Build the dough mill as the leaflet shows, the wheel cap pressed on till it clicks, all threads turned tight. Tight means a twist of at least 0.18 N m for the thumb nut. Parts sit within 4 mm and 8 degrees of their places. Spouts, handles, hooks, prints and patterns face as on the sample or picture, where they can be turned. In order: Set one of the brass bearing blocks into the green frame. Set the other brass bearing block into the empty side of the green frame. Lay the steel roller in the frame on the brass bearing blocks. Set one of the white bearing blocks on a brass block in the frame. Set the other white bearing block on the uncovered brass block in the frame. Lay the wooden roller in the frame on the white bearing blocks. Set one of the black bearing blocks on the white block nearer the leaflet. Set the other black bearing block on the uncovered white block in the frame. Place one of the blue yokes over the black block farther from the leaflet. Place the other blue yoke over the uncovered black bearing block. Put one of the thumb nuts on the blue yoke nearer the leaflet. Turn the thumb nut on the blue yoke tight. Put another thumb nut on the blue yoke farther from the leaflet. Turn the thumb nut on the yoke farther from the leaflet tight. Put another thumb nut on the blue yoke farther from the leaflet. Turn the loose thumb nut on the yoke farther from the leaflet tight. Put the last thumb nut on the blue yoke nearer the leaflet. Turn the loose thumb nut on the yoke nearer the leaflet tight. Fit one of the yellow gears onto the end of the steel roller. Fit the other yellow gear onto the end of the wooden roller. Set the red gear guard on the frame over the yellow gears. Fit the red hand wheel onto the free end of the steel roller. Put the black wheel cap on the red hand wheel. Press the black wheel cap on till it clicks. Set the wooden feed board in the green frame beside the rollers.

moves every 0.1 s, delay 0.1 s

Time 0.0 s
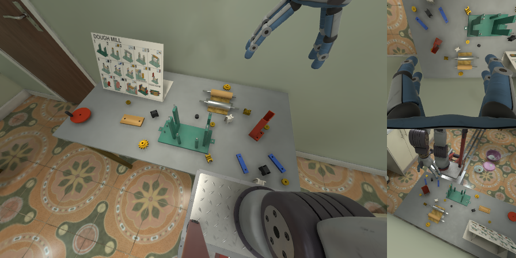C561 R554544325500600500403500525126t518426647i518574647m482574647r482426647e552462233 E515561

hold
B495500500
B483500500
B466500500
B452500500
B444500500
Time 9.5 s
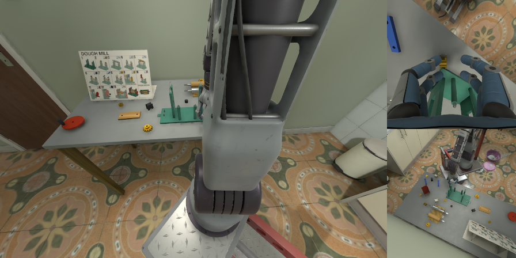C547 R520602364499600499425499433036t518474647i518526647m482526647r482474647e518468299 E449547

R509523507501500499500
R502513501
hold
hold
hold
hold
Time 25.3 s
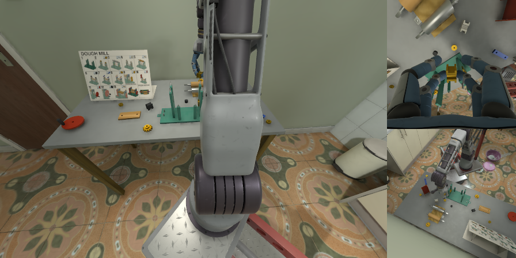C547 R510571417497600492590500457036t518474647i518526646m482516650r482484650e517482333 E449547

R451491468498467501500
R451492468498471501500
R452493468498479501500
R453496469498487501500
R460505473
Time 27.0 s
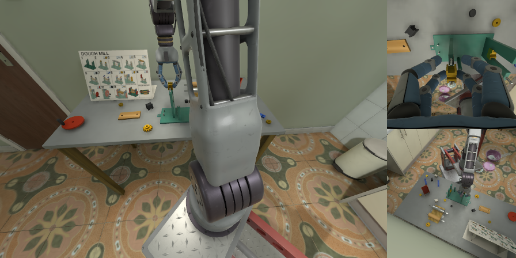C547 R475573393500599489600501508036t518474647i518526646m482516650r482484650e504475318 E449547

R500503500
R500503500
R500502500
R500502500
hold
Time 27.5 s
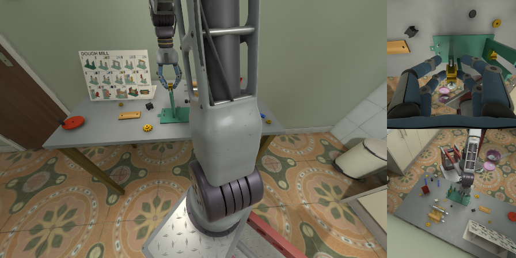C547 R475574393500600490600501508036t518474647i518526646m482516650r482484650e503475318 E449547

hold
hold
R500507500
R500513501
R499518502495500499500
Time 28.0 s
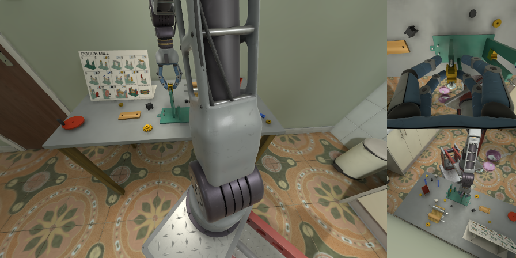C547 R475575393500599490600501508036t518474647i518526646m482516650r482484650e503475318 E449547

R500520502490500499500
R500525502486500499500
R500525501486500499500
R500526501486499498500
R500520501487500499500
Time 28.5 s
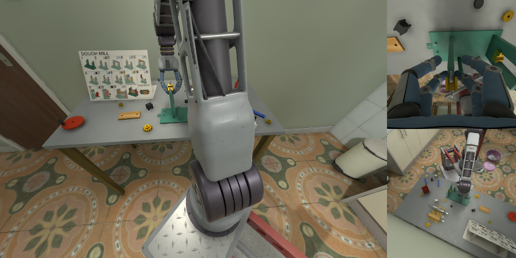C547 R475584393502596473600501508036t518474647i518526646m482507647r482492647e500482330 E449547

R500520501486500499500
R500519501486500499500
R500520501486500499500
R500519501487500499500
R500519501490500499500
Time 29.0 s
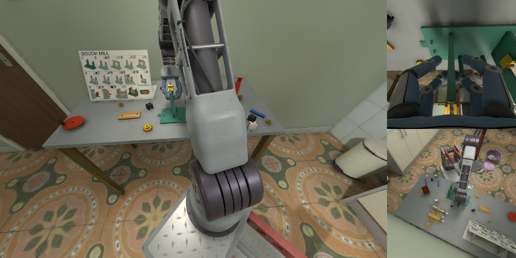C547 R474594393504587451600501508036t518474647i518526646m482506647r482493647e497493346 E449547

R500516500493500499500
R500512500
R500507500
hold
R500501500
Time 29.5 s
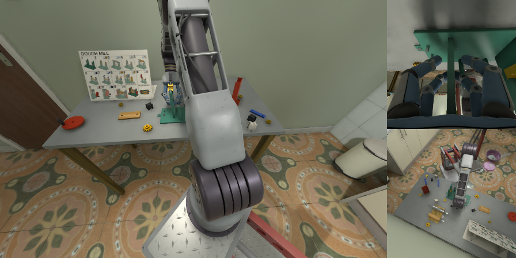C547 R475601393505581442600500508036t518474647i518526646m482506647r482493647e495501353 E449547

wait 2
Rm500509500r500490500
Rm500508499r500492499
Rm500509499r500491499
Rm500511500r500488500
Rm500513501r500488501
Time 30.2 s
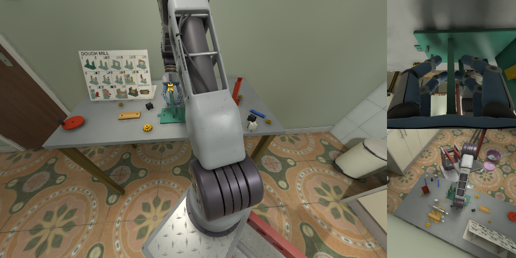C547 R475601393505581442600500508036t518474647i518526646m482513646r482486646e495501353 E449547

hold
hold
hold
hold
R500490500503500501500
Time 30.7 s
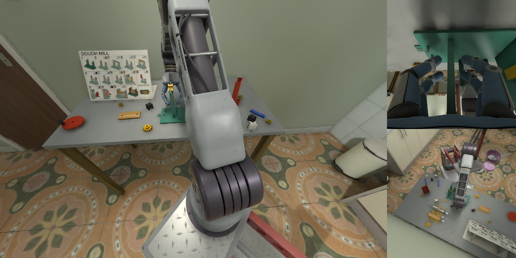C547 R475601393505581442600500508036t518474647i518526646m482526647r482474646e495501353 E449547

R500479499507500501500
R500469499515500501500
R500467498522500501500
R500463498526500502500
R500465497527500502500
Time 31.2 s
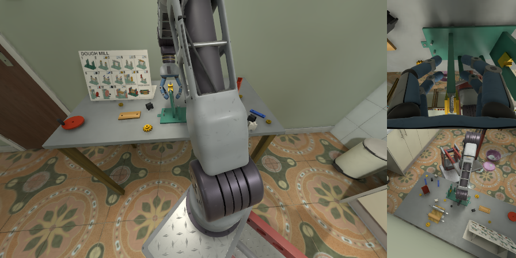C547 R475589393503593463600500508036t518474647i518526646m482526647r482474646e498489341 E449547

R501472496529500502500
R501479494531500503500
R501484494531500503500
R500486494530500502500
R499489495524500502500
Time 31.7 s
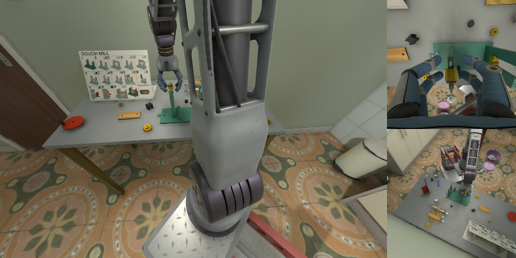C547 R475577393499599514600500508036t518474647i518526646m482526647r482474646e505472310 E449547

R500493497517499502500
R500497499509500501500
hold
hold
hold
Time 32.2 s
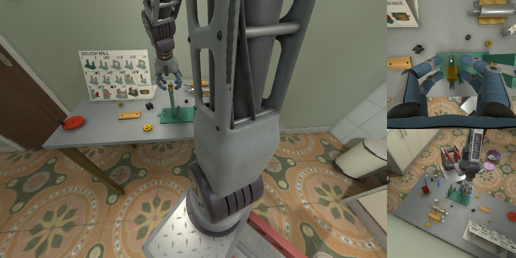C547 R475575392497594534600500508036t518474647i518526646m482526647r482474646e509468296 E449547

hold
Rm500491502r500509502
hold
Rm500490501r500510501
Rm500487498r500512498
Rm500488498r500511498
Rm500485496r500515496
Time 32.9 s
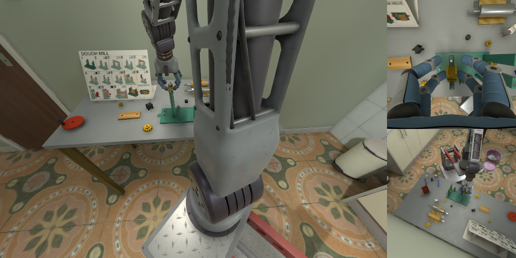C547 R475575392497594534600500508036t518474647i518526646m482517649r482483649e509468296 E449547

hold
hold
hold
R500498500499500500500
R501497501497500499500
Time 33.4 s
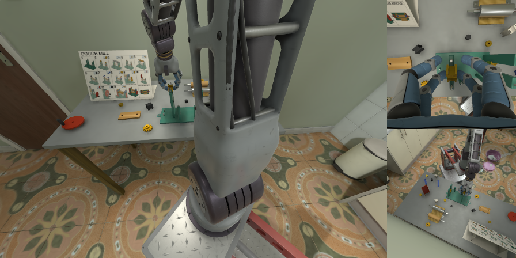C547 R475575392497594534600500508036t518474647i518526646m482516649r482484649e509468296 E449547

R501497503489500499500
R500499504479500498500
R499500505472500498500
R499501505470500498500
R500501506469500498500
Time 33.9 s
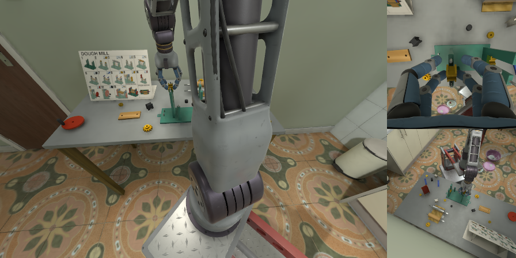C547 R475574392499600509600500508036t518474647i518526646m482516649r482484650e506471307 E449547

R499502505470500498500
R499502504477500499500
R500501502485500499500
R501500501492500499500
hold
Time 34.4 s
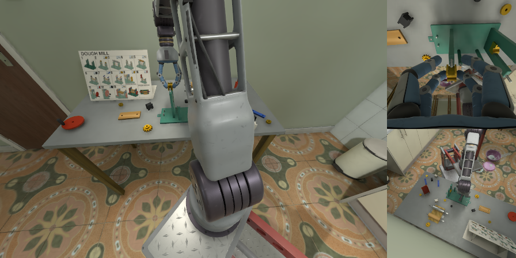C547 R474574393502594467600501508036t518474647i518526646m482516650r482484650e501482330 E449547

hold
hold
hold
R499499500
R499499499501501500500
R500500499
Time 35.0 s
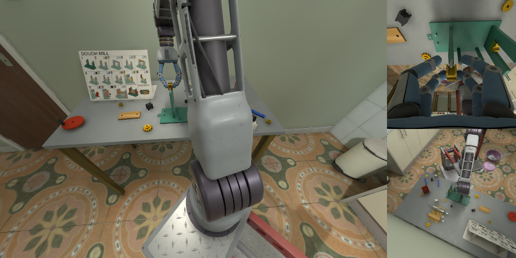C547 R474574393502593464600501508036t518474647i518526646m482516650r482484650e500483332 E449547

R501501500
R500503500
R500504500
R500504500
R500504500
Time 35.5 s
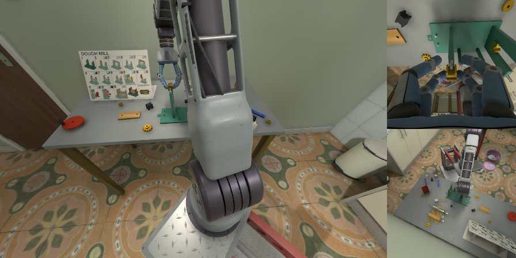C547 R474575393502594465600501507036t518474647i518526646m482516649r482484650e500483332 E449547

R500504499
hold
hold
hold
R500505500
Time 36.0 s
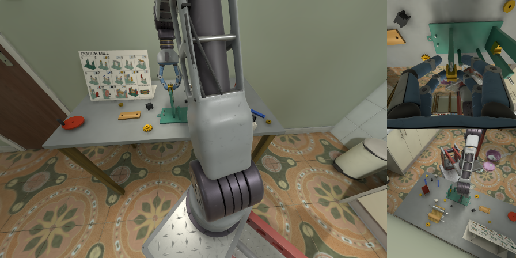C547 R474577393502594465600501507036t518474647i518526646m482516650r482484650e500483332 E449547

R500512501499500500500
R500517501497499500500
R500517500494500500500
R500516500493500500500
R500517501493500500500
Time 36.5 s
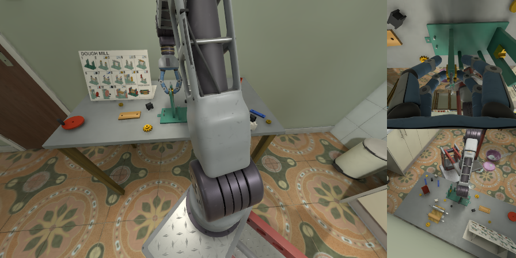C547 R474583393502592460600501507036t518474647i518526646m482516650r482484650e499486336 E449547

R500517500493500499500
R500517500492500499500
R500517500492500500500
R500518500492500500500
R500517500493500499500
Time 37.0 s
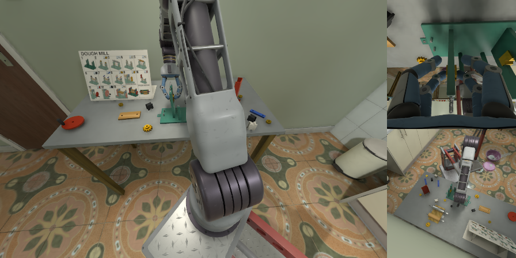C547 R474592393503586448600502507036t518474647i518526646m482516649r482484650e497493345 E449547

R500517500493500499500
R500517499495500500500
R500516499497500500500
R500511499
R500507499
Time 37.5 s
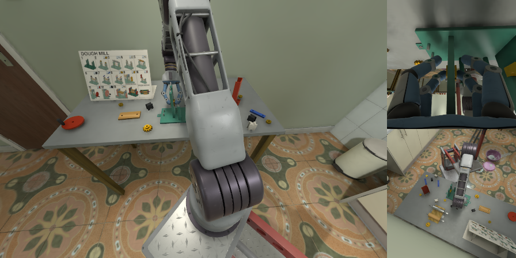C547 R474600393503581441600501507036t518474647i518526646m482516649r482484650e496501353 E449547

R500503499
hold
hold
Rm500512500r500488500
Rm500510499r500490499
Rm500510499r500490499
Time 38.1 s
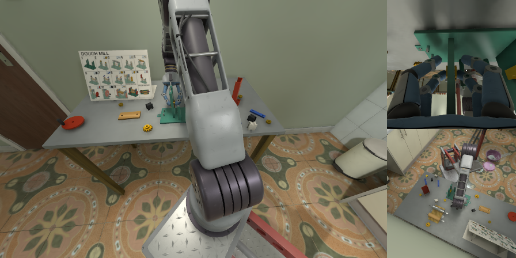C547 R474601393503581441600501507036t518474647i518526646m482517649r482483649e495501353 E449547

Rm500507499r500493499
Rm500502499r500498499
Rm500500499r500500499
hold
Rm500499499r500501499
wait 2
R500488500t500497500i500503500m500503500r500497500
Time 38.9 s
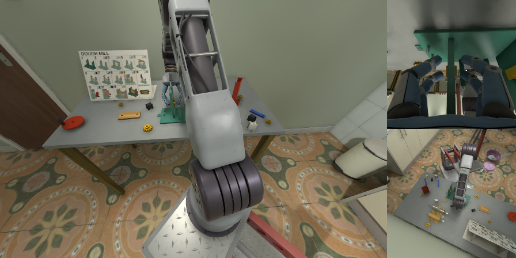C547 R474601393503581441600501507036t518474647i518526646m482526647r482474647e495501353 E449547

R500474500t500493500i500506500m500507500r500493500
R500458500t500491500i500509500m500510500r500490500
R500450500500499500500t500492500i500508500m500509500r500491500
R500445500501497502500
R501446501502494505500
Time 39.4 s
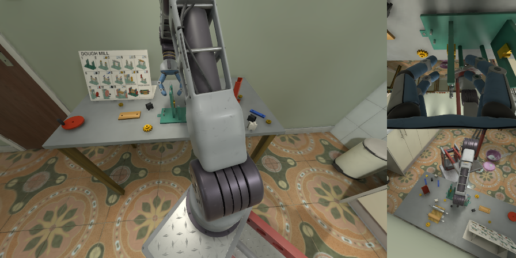C547 R475583393504581441600501508055t518464647i518535646m482536647r482464647e497496348 E449547

R506450507505488509500
R513459515508481512500
R522482526510476514500
R529505535511473515500
R532521538511471515500
